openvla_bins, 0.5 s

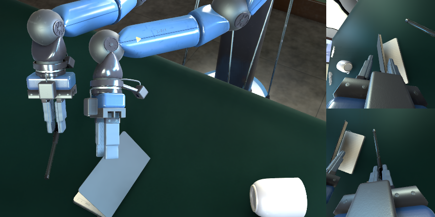R -245 41 834, 0 95 32, -100 0 0, 13. L -119 93 770, 0 100 -2, -46 2 89, 44. Camera 1491, 0 -66 -75

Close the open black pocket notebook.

128 128 128 128 128 128 19 116 143 155 175 98 153 118
